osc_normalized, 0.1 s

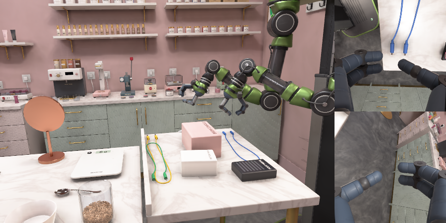R 488 -534 161, 64 -58 -50, -5 -68 73, 24, tips 0 -21 129, 12 20 131, -12 20 131. L 349 -267 102, -5 3 -100, 90 -43 -5, 23, tips 0 21 130, 12 -20 131, -12 -20 131. Base. Camera 1126 576 401, -43 -87 -24, -89 45 -3

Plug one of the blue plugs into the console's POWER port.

[0.000, 0.000, 0.000, 0.000, 0.000, 0.000, 0.61, 0.000, 0.000, 0.000, 0.000, 0.000, 0.000, 0.000, 0.000, 0.000, -0.001, -0.008, -0.069, 0.000, 0.000, 0.000, 0.62, 0.000, 0.000, 0.000, 0.000, 0.000, 0.000, 0.000, 0.000, 0.000, 0.000, 0.000, 0.000]
